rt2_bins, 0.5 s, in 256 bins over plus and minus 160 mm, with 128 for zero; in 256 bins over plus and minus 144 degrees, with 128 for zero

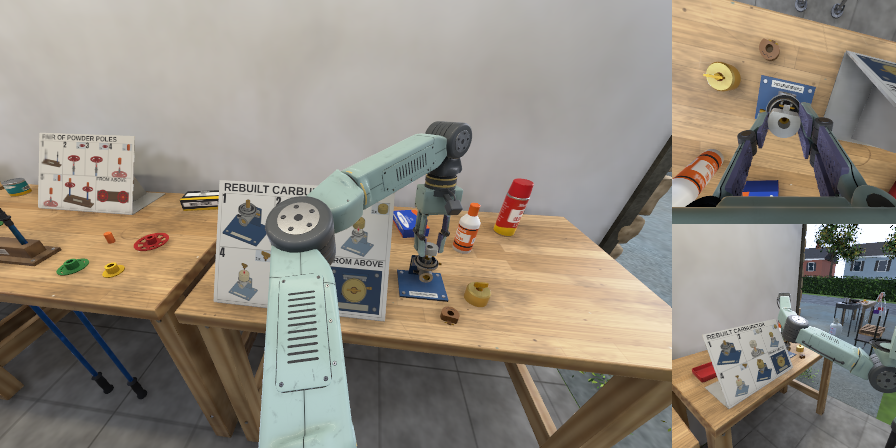R 771 -185 133, -12 -2 -99, -15 99 0, 37. Base. Head 4 32. Camera 245 6 514, 85 6 -53, 7 -100 0

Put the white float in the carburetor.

0 128 128 115 128 128 128 255 128 128 128 128 128
